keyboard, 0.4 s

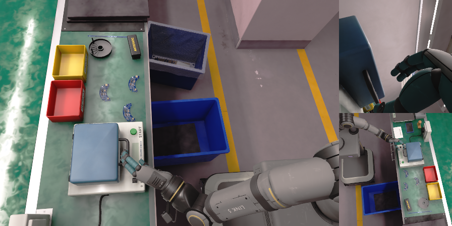R -40 629 139, -47 58 67, -70 -71 12, 49, tips 13 9 105, 18 70 106, 3 71 105. Camera 745, 8 91 40, 100 -9 0

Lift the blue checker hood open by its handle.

> f2 w2 x5 thumb 0 4 0 index 0 -4 0 middle 0 -5 0
